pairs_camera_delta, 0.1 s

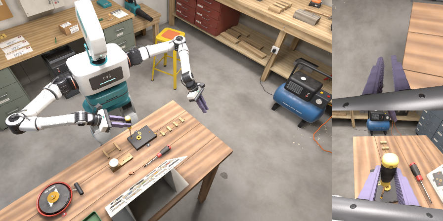R -221 69 1289, 79 11 60, 37 70 -61, 33. L 254 -6 1469, 50 75 44, -50 66 -56, 18. Base. Camera 2103, 0 -64 -77

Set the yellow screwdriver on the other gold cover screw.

R: position x=+0 y=-5 z=-6 rotation rx=+0.0 ry=+0.1 rz=+0.0 grip=-11 | L: position x=+0 y=+0 z=+0 | base forward=+0 left=+0 turn_left=+0.0
